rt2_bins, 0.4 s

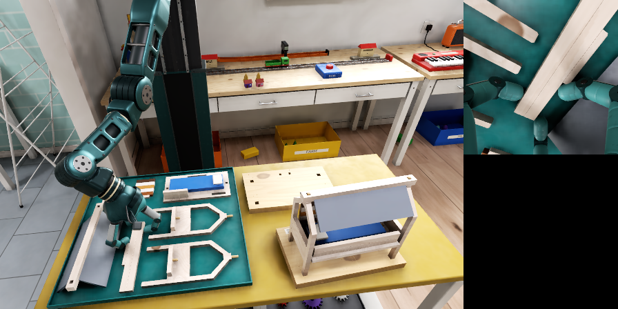R 549 -101 4, 0 0 -100, 1 -100 0, 48, tips 0 -32 136, 28 16 136, -28 16 136. Base. Camera 1042 132 619, -79 5 -61, 9 100 -4

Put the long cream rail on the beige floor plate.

0 128 128 128 128 129 128 197 128 133 128 123 125 128 133 125 128 128 128 128
